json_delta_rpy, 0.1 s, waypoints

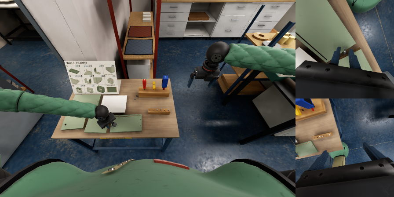R 577 -301 363, 0 0 -100, 0 -100 0, 110. L 459 279 46, 0 -1 -100, -68 73 0, 26. Base. Head 0 54. Camera 135 0 858, 58 0 -82, 0 -100 0

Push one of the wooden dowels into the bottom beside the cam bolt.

{"right": {"position": {"x": 0.3, "y": -0.8, "z": -0.4}}, "left": {"position": {"x": 0.0, "y": -0.2, "z": 4.9}, "rotation": {"roll": 0.1, "pitch": 0.1, "yaw": 0.0}}, "base": {"forward": 0.0, "left": 0.1, "turn_left": 0.0}, "head": {"pan": -0.2, "tilt": -0.2}}
